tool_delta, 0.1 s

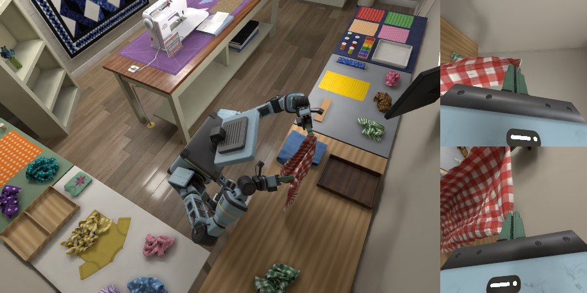R 239 1025 514, 96 16 22, 24 -90 -37, 3. L 360 976 708, 8 6 -100, -29 -95 -8, 2. Base. Camera 1576, -6 82 56, 100 8 0

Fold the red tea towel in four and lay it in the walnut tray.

R497495500500500500498 L503507498501502497499 B500500500
